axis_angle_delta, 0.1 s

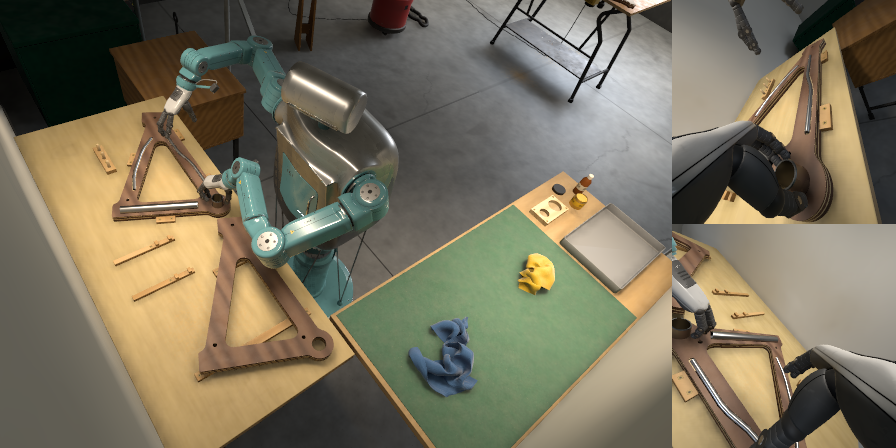R 341 -419 172, -1 4 -100, 97 25 0, 96, tips 15 -13 123, 21 104 125, 4 106 125. L 335 -175 49, 0 1 -100, -65 76 0, 48, tips 15 -15 124, 21 -78 125, 4 -79 126. Base. Camera 750 742 1275, -46 -41 -79, -80 58 16

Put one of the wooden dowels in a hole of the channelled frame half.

right position: 0.8 -0.7 -0.3; rotation: 0.00 0.00 -1.00 1.5; gripper: 8.6; thumb: 0.0 1.3 0.1; index: 0.0 -0.7 0.0; middle: 0.0 -0.8 0.0
left position: 0.0 0.0 0.9; gripper: 4.9; thumb: 0.0 0.0 0.0; index: 0.0 0.0 0.0; middle: 0.0 0.0 0.0
base: 0.0 0.0 0.0
